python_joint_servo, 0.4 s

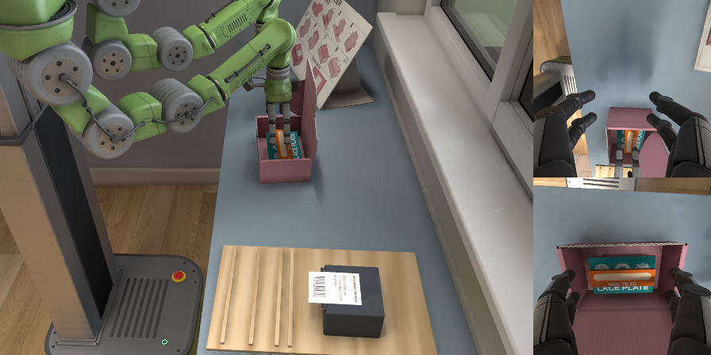R joints -42 22 50 38 124 142 71, 476 163 856, 0 0 -100, -10 100 0, 126, tips 18 -74 147, 18 74 146, -18 74 146, -18 -74 146. L joints 33 -15 85 44 87 -165 -127, 438 378 864, 2 -21 -98, 99 11 0, 75, tips 18 46 147, 18 -46 146, -18 -46 146, -18 46 147. Torso joints 625. Base. Camera 492 -992 1623, -3 77 -64, 100 4 0
right.servo_j([-0.740, 0.380, 0.876, 0.668, 2.172, 2.480, 1.243])
right.gripper.move(0.126)
right.move_thumb(0.018, -0.074, 0.147)
right.move_index(0.018, 0.074, 0.146)
right.move_middle(-0.018, 0.074, 0.146)
right.move_ring(-0.018, -0.074, 0.146)
left.servo_j([0.581, -0.269, 1.479, 0.769, 1.524, -2.881, -2.210])
left.gripper.move(0.075)
left.move_thumb(0.018, 0.046, 0.147)
left.move_index(0.018, -0.046, 0.146)
left.move_middle(-0.018, -0.046, 0.146)
left.move_ring(-0.018, 0.046, 0.147)
torso.move(0.625)
base.move(0.000, 0.000, 0.000)

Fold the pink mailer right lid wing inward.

right.servo_j([-0.667, 0.196, 1.018, 0.750, 2.126, 2.522, 1.136])
right.gripper.move(0.101)
right.move_thumb(0.018, -0.059, 0.147)
right.move_index(0.018, 0.056, 0.147)
right.move_middle(-0.018, 0.057, 0.147)
right.move_ring(-0.018, -0.056, 0.147)
left.servo_j([0.528, -0.280, 1.453, 0.798, 1.505, -2.835, -2.191])
left.move_thumb(0.018, 0.046, 0.146)
left.move_ring(-0.018, 0.046, 0.146)
